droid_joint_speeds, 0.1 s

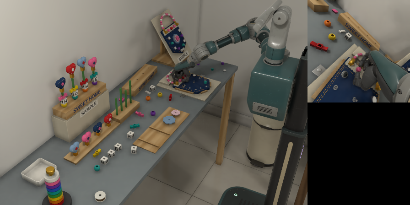R joints 92 64 -110 109 52 -47 57, 557 -233 26, 0 0 -100, 99 11 0, 11, tips 18 28 106, 18 65 108, 7 44 67, -10 41 58, -22 41 53. Torso joints 621. Base. Camera -147 1460 1155, 38 -73 -57, -89 -46 0

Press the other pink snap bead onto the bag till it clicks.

[0.10, 0.03, 0.04, 0.04, 0.13, -0.09, -0.09, 0.94, 0.001, 0.049, 0.000, 0.005, -0.040, 0.000, 0.000, 0.003, 0.009, 0.000, 0.000, 0.000, 0.000, 0.000, 0.000, 0.001, 0.000, 0.000, 0.00]
